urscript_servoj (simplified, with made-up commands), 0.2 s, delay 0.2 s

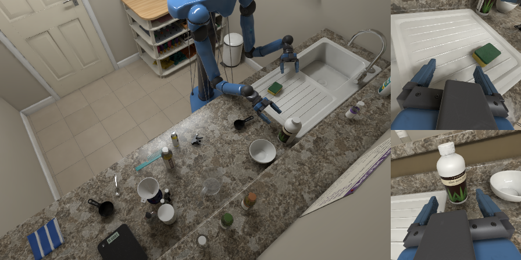R joints 0 26 99 7 -50 -6, 769 -191 119, 96 10 -25, 10 -99 -1, 94. L joints 22 8 127 46 -91 -36, 553 232 65, 71 -49 -50, -57 -82 0, 94. Torso joints 582. Base. Camera 1104 -978 1215, -43 28 -86, 60 80 -4
right: servoj([-0.0043, 0.4575, 1.7250, 0.1293, -0.8716, -0.1003])
right: rq_move(0)
left: servoj([0.3810, 0.1404, 2.2162, 0.8057, -1.5856, -0.6318])
left: rq_move(0)
set_torso([0.582])
set_base([0.000, 0.000, 0.0000])

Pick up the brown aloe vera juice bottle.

right: servoj([-0.0424, 0.5194, 1.5536, 0.0123, -0.6749, -0.0098])
left: servoj([0.3814, 0.1399, 2.2164, 0.8067, -1.5856, -0.6323])
